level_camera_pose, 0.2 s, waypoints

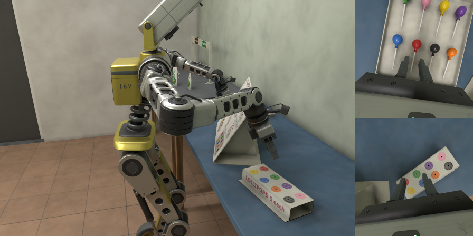R 305 466 863, 42 91 0, 0 0 -100, 42. L 300 572 1635, 42 90 9, 21 0 -98, 26. Base. Camera 610, -1 36 93, 100 2 0
R576616466542591500500500400042 L575643659542590509521500402026 B500500500

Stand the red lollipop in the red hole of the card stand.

L577647659542590509521500402026
